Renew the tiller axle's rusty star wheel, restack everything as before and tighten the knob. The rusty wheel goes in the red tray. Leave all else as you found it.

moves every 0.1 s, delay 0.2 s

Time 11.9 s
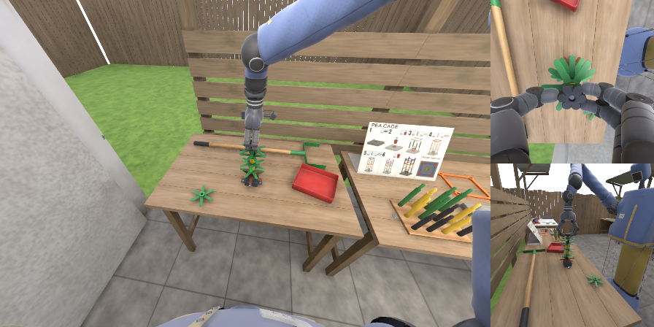C543 R507607396499600500490499401032t500468659i515523660m485523660e588469339 E501543

R498498500500449501500e485487492
R498498499501449501500
R498498499501449500500
R498498499500448500500e480488493
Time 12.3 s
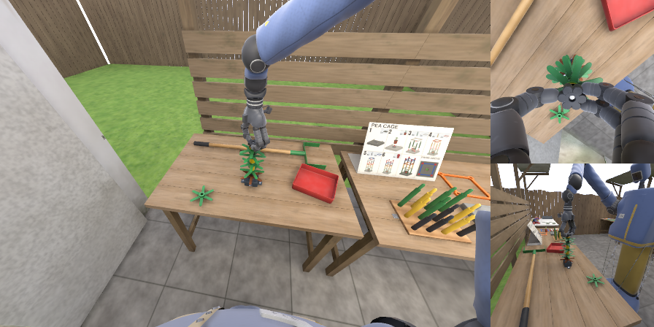C543 R507608396499600499560500420032t500468659i515523660m485523660e581463336 E501543

R497498499500448500500
R498498498500447501500e479488491
R498498498500447501500
R498498498500449500500
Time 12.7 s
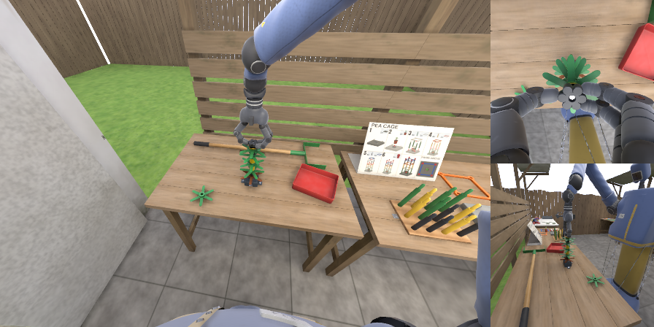C543 R507608396500600500599500484032t500468659i515523660m485523660e574456332 E501543

R498498498500451500500t500511496i500489495m500489495
R498498498500452501500t500505498i500495498m500495498e493498499
R498498498500452501500t500499500i500500501m500500501e501502502
R499499498500457500500t500498500i500501500m500502500e504504504
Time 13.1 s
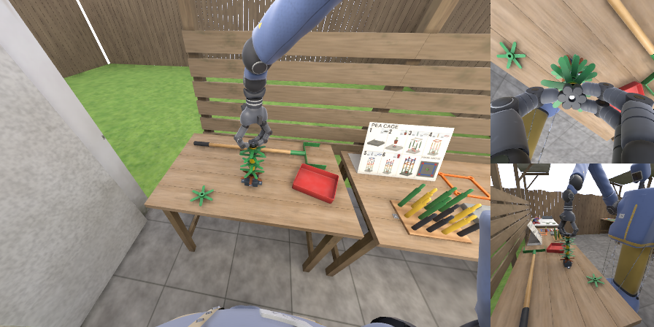C543 R507607396501600500583500555032t500468660i515523660m485523660e565451327 E501543

R499499497500468500500t500497500i500503500m500503500e508507506
R498499498500481500500t500496499i500504499m500504499e510508508
R499499499500492500500t500494501i500511500m500512500
Rt500497501i500512501m500512501
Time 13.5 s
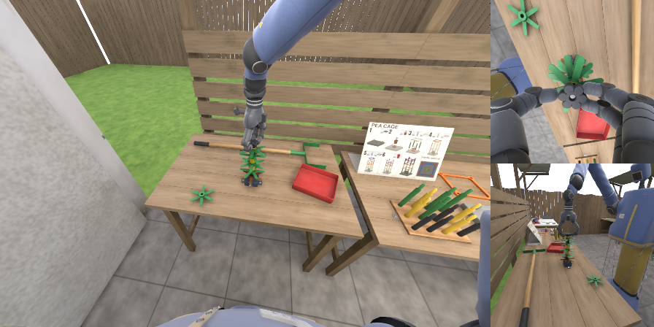C543 R507607395500600500542500591038t500465660i515526661m485526661e566451327 E501543

Rt500500501i500508501m500509501
Rt500502500i500502501m500502501
R498499499500510500500t500499503i500502505m500502505e509508507
R498499499500529500500t500499503e532524519
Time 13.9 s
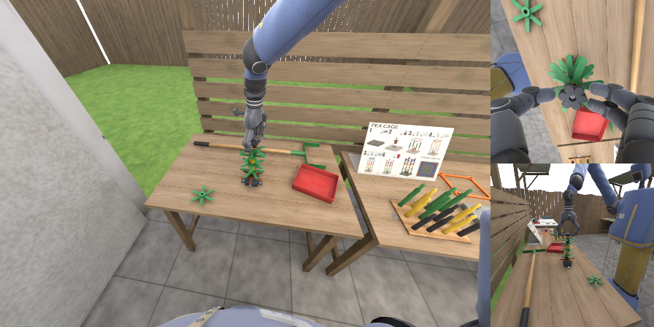C543 R507607396500600500538500592052t500461660i515537661m485536661e568452328 E501543

R500500499500544500500e537530523
R501500500500550499500
R498499499500551499500
R496498498500551499500
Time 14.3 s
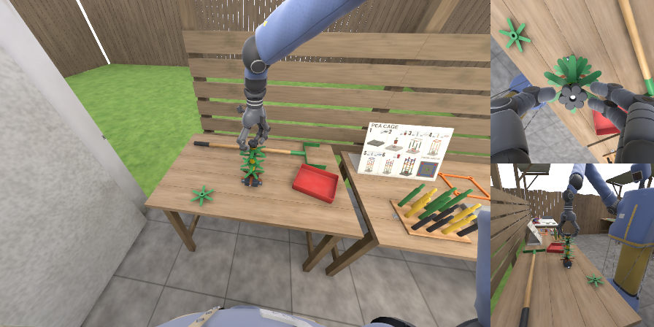C543 R507607396500600500569500572055t500461663i515539666m485539666e578459333 E501543

R498498499500551499500
R499499499500551499500e513517510
R500500500500551500500
R499499499501550500500e512516509
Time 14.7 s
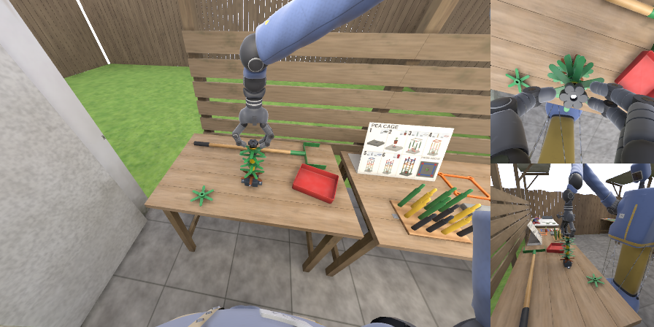C543 R507607396500600499600500506054t500461663i515539666m485538666e585466338 E501543

R499499499500551499500
R498499499500551499500
R499499500500550499500e510517509
R500499499500550499500
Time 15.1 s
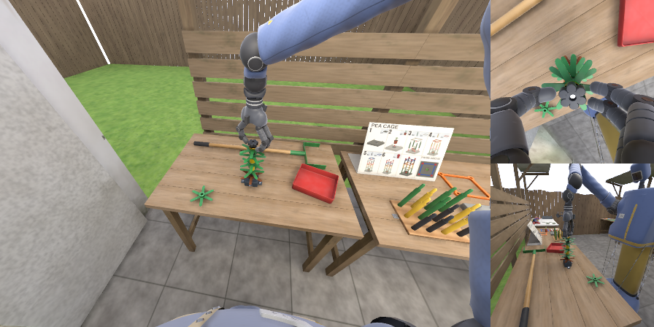C543 R507607396500600500577500436054t500461663i515539666m485538666e591473341 E501543

R500499499500550500500e510516507
R499499499501551500500
R499499499500551499500
R499499498500551499500e506516508
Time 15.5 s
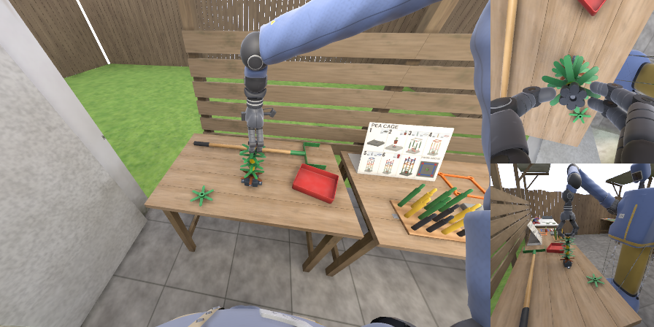C543 R507608396499600500503500400054t500461663i515539666m485538666e595479344 E501543

R499499499500551499500
R499499498500550500500e506514506
R499499498500550500500
R499499498500551499500
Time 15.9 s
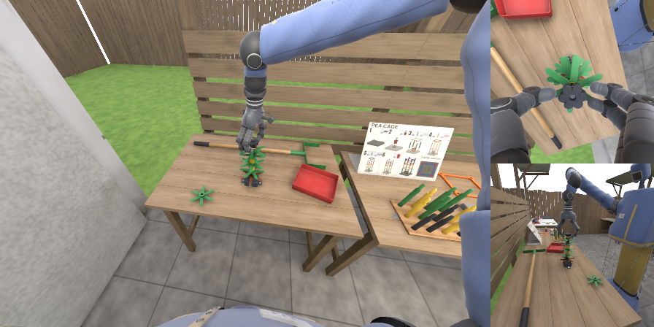C543 R507607396500600500441500419054t500461663i515539666m485538666e599485347 E501543

R499499499500550499500e504514506
R499499499500548499500
R499498498500548500500
R499499498500549500500t500501498i500497495m500497495e505514505
